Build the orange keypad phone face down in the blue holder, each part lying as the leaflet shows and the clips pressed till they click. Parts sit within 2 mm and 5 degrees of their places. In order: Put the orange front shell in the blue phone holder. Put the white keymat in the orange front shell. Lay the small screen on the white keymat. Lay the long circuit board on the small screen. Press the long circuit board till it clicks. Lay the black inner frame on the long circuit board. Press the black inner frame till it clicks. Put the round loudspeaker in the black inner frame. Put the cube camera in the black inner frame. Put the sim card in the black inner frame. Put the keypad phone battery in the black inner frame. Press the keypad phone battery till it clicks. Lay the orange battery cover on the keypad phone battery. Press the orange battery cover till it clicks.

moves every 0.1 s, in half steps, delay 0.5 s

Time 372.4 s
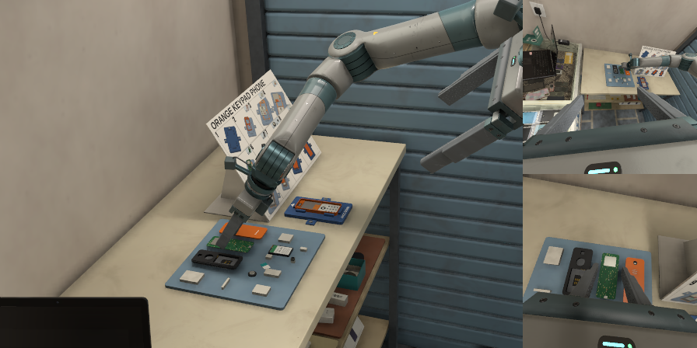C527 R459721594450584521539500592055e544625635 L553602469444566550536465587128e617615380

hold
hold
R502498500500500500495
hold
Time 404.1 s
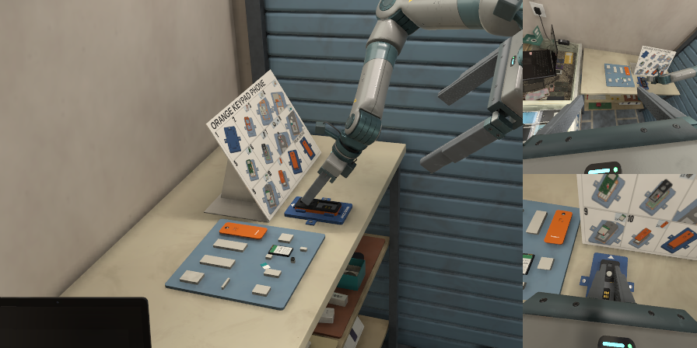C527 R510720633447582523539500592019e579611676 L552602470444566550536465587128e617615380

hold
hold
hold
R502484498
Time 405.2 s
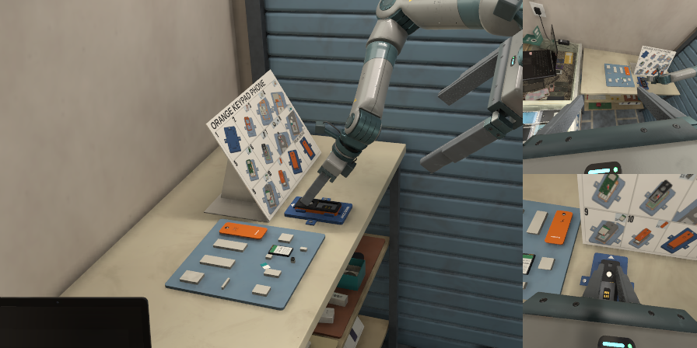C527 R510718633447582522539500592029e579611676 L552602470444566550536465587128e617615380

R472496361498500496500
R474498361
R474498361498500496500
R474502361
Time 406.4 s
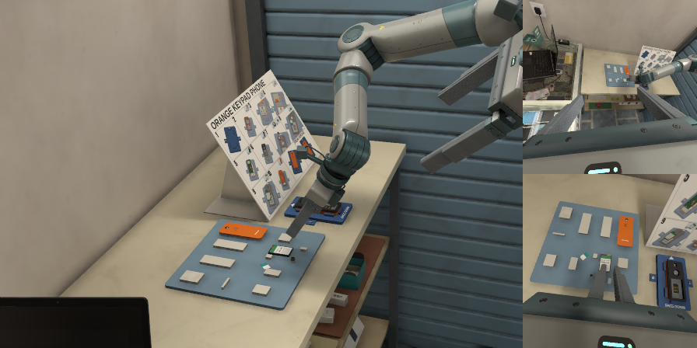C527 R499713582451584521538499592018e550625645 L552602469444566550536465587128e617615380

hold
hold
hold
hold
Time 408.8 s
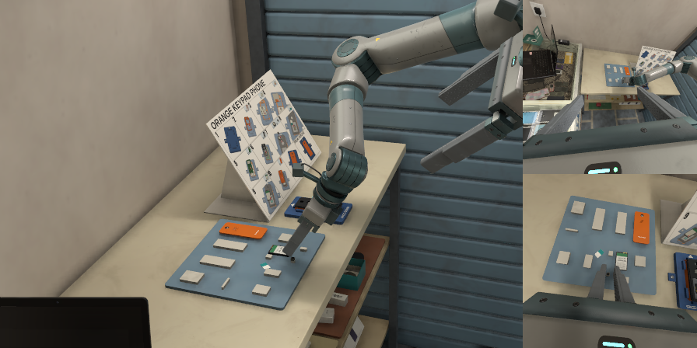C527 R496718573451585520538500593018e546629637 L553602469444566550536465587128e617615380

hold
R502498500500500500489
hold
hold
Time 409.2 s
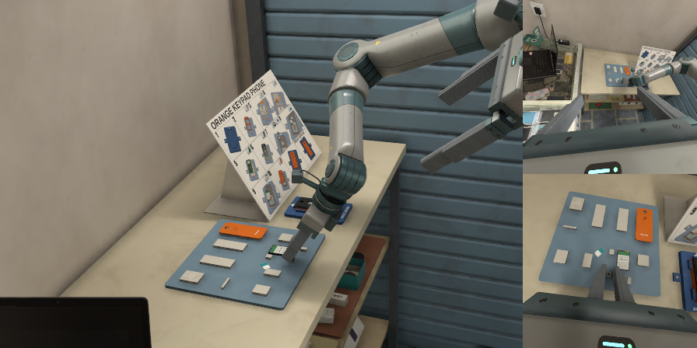C527 R496722573451585520538500593018e547631636 L553602469444566550536465587128e617615380

hold
R502496500500500500497
hold
hold
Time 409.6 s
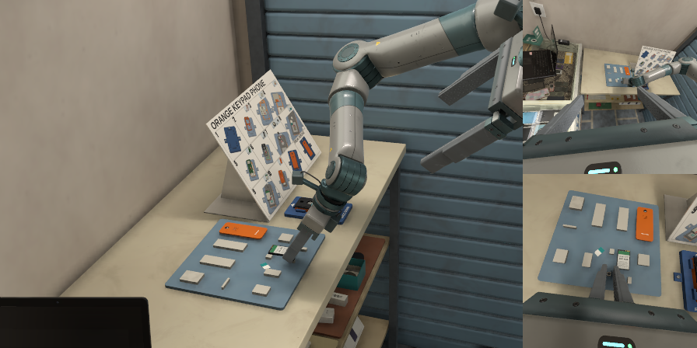C527 R496722573451585520538500593015e547631636 L553602469444566550536465587128e617615380

hold
R502484500
R502466504e494480504
R503442520e499464522
R506430542e508454544
R513442579e527450571
R518462611
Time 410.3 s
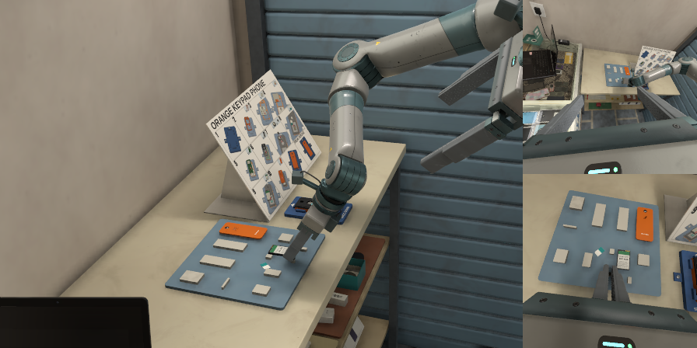C527 R496722573451585520538500593007e547631636 L553602469444566550536465587128e617615380

R521484635500502500500
R522494643
R522498647
R522498647
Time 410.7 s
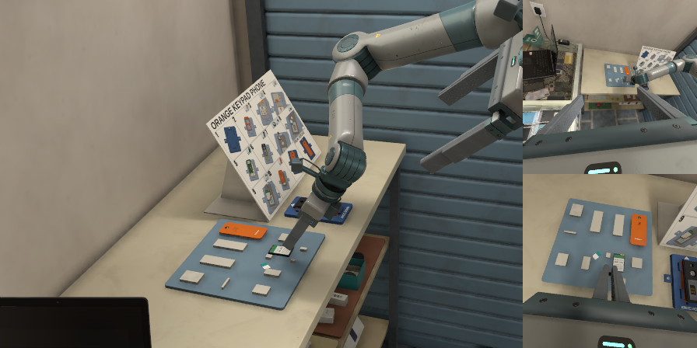C527 R496714576451585520538500593007e547627639 L552602469444566550536465586128e618615380

R522498647
R524500647
R522508639
R521516629
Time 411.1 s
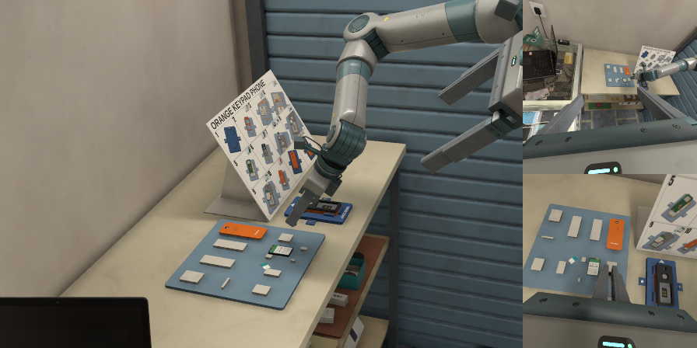C527 R499711596451585520539500592007e555620654 L553602470444566550536465587128e618615380

R516522601
R511520575
R508514542
hold
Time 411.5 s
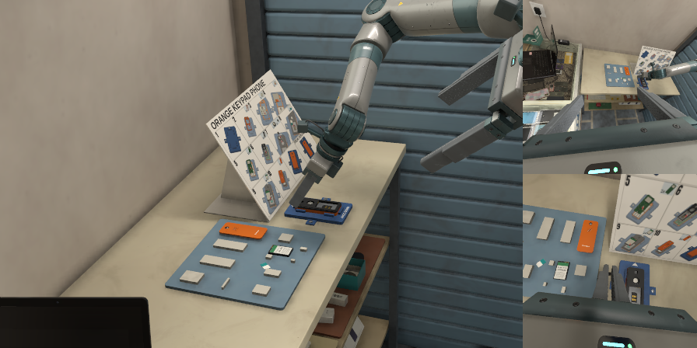C527 R502711618451585520539500592007e569613668 L553602470444566550536465587128e618615380

R504500508
hold
hold
hold
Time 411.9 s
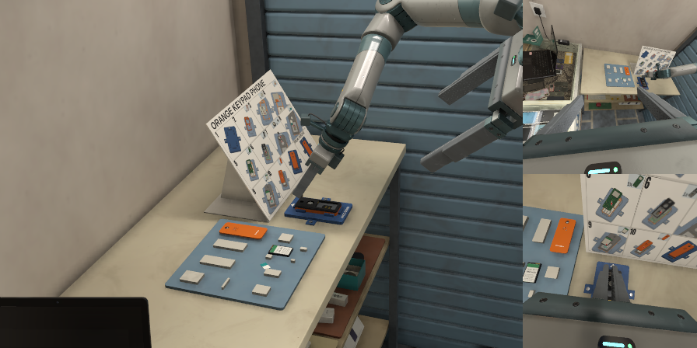C527 R504714633451585520539500592007e578609676 L553602470444566550536465587128e618615380

hold
R502498498
hold
R502498494
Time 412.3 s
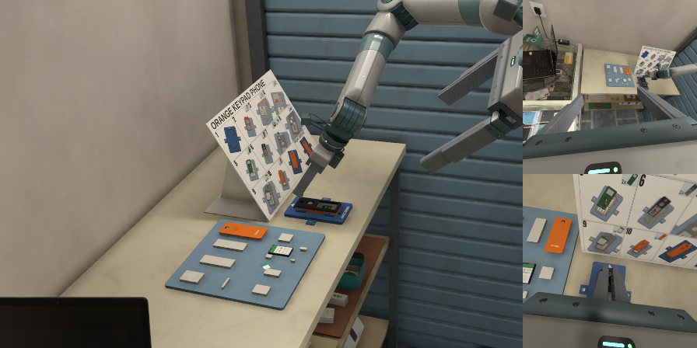C527 R505715636451585520539500592007e580608677 L552602470444566550536465587128e617615380

hold
hold
hold
hold
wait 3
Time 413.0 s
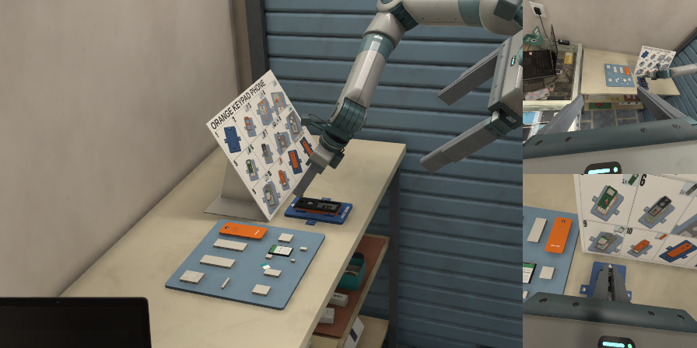C527 R505715636451585520539500592007e580608677 L552602470444566550536465587128e617615380

R502506500
R502516500
R502524500
R502524500
R502516500
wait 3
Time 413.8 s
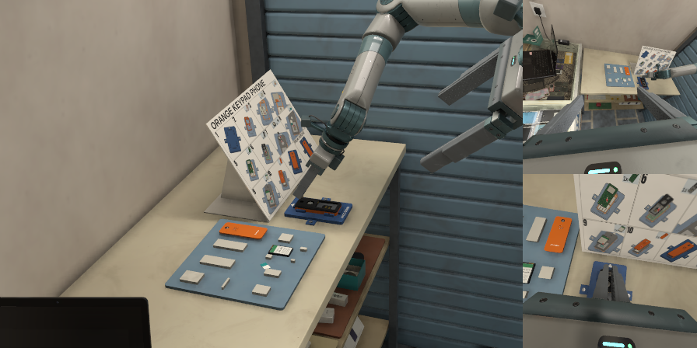C527 R504717635451585520539500592007e579609677 L553602470444566550536465587128e617615380

R504498498
hold
hold
R502498498500502500506
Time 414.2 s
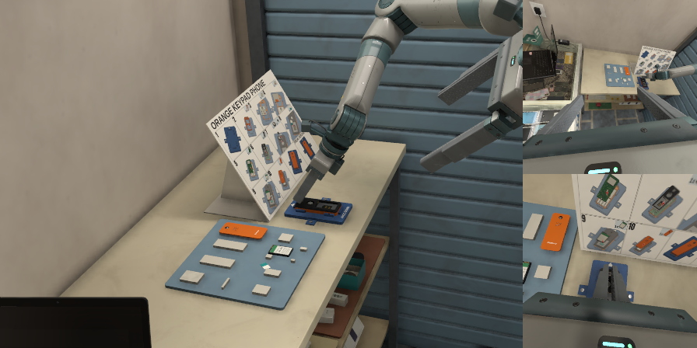C527 R504720636451585520539500592007e578611676 L552602470444566550536465587128e617615380

hold
R502498500
R502498500
hold
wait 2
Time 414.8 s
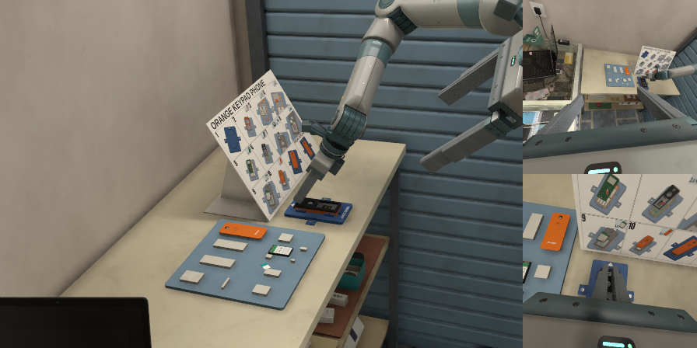C527 R505720635451585520539500592009e578611676 L553602470444566550536465587128e617615380

hold
R502498502
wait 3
R502484500
R500468496
R497450482498504498500
R491444464494510494507
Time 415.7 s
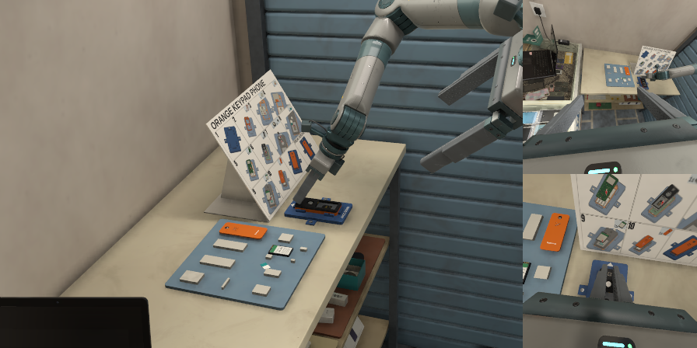C527 R505720636451585521539500592013e578611676 L553602470444566550536465587128e617615380

R482454437488520488500e457498472
R475472415483528481500e434510453
R468486397481534479500e416520437
R467496387479536477500e409524424
R467498383479536477500e411528418
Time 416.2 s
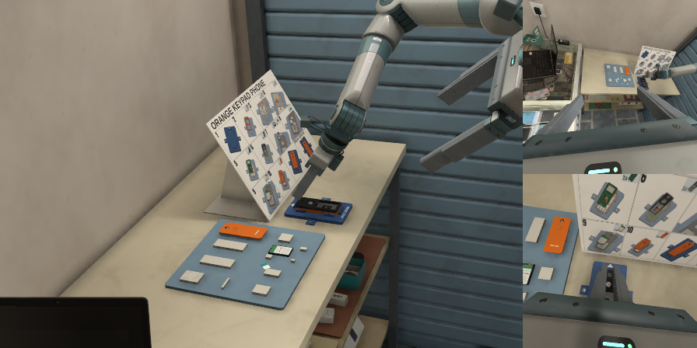C527 R504716635452585521540500592018e579609676 L552602470444566550536465587128e617615380

R467498383479536475500
R467498383479536475500
R467498381479538477500
R467498381479538477500
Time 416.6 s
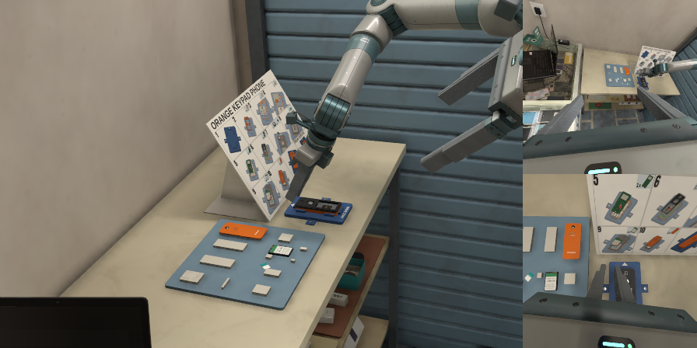C527 R500712622463591519553504585020e571610671 L552602470444566550536465587128e617615380

R465500380479538477500
R465502382479536477500
R467508385479534477500
R468520393483528483500
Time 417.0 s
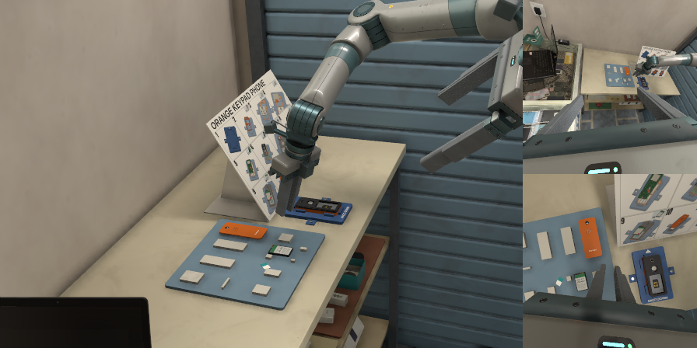C527 R494712605478597514569505572020e558614659 L553602470444566550536465587128e617615380

R470532403488520490500e456530404
R475536423
R482534445
R489522468
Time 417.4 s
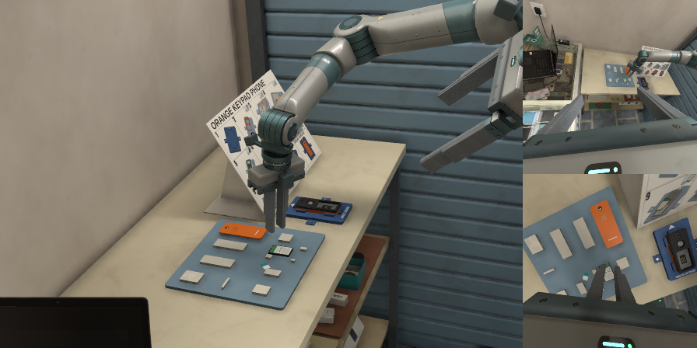C527 R488712587493600506583502556020e548618645 L552602469444566550536465587128e617615380

hold
hold
hold
hold
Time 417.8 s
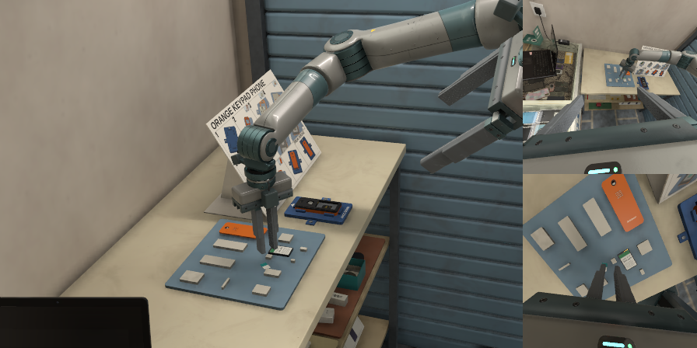C527 R484717572500600501588500547020e541623631 L552602469444566550536465587128e617615380

hold
hold
hold
hold
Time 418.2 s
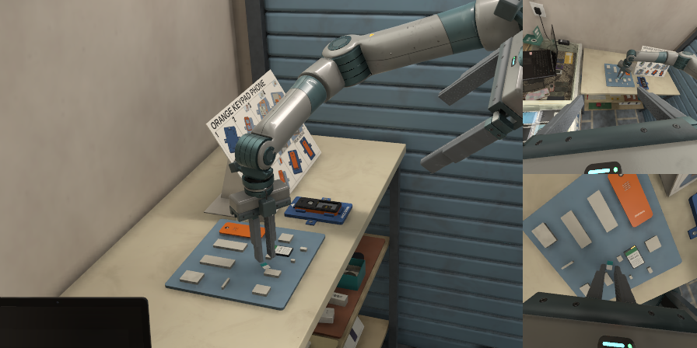C527 R482719569500600500588500547020e540624627 L553602469444566550536465587128e617615380

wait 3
R502508500
R502518500
R502526500498500498500
R500526500
R500524500
R502520500
R502514500
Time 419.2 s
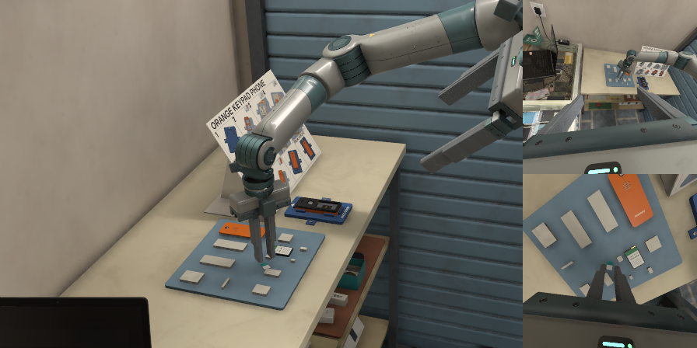C527 R482720569500600500588500547020e540625627 L553602469444566550536465587128e617615380

hold
hold
R502500500500498502496
hold
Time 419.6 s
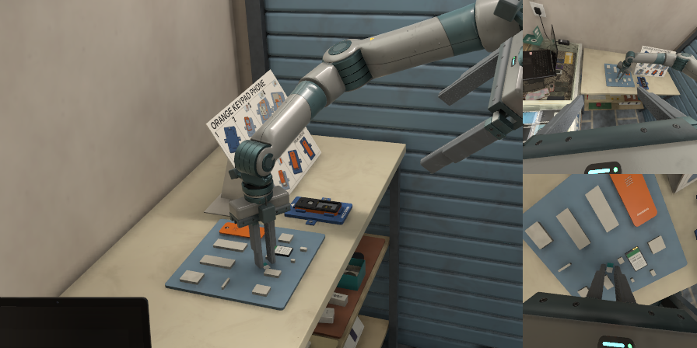C527 R482724569501600500588500547020e540627625 L553602469444566550536465587128e617615380

hold
R502500500500500500500
hold
hold
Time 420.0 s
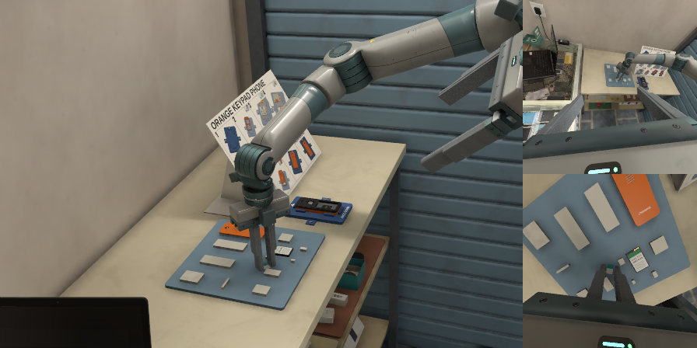C527 R482726569500600500588500547020e540628625 L553602469444566550536465587128e617615380

hold
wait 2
R506498502500502500500
R508498504500506500500
R510498504500510500500
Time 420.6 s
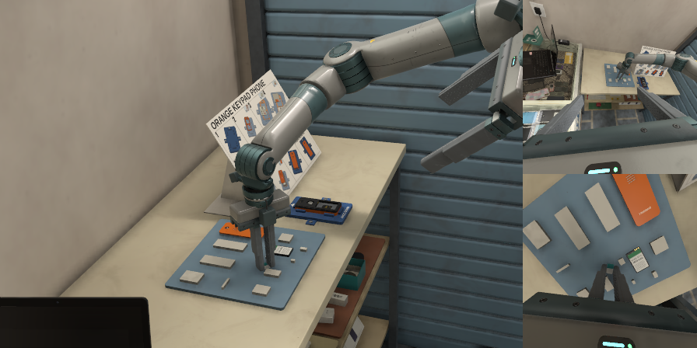C527 R482726569500600500588500547016e540628625 L553602469444566550536465587128e617615380

R512498506500514500500
R512498504500520500500
R512498504500526500500
R510498502500534500500
R508498502500538500500
R504498502500544500500
R504498502500546500500
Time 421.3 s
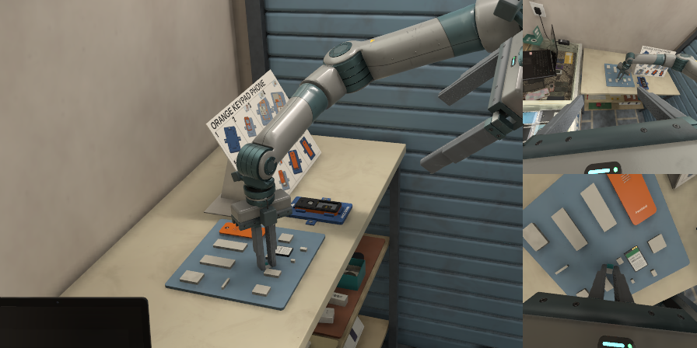C527 R483726570500600500590500544016e540628626 L553602469444566550536465587128e617615380

R502498502500548500500
R504498502500550500500e498502494
R504498502500550500500
R504498500500548500500
